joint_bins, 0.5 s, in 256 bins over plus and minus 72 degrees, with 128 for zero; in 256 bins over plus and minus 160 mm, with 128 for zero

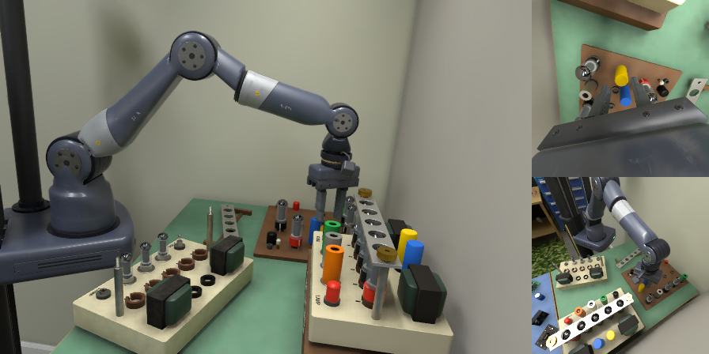R joints 30 53 51 0 76 62, 571 -296 914, 0 0 -100, -100 3 0, 39. Torso joints 449. Base. Camera 33 -991 1255, 44 85 -29, 89 -44 7

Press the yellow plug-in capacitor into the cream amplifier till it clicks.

128 132 133 128 119 128 90 128 128 128 128
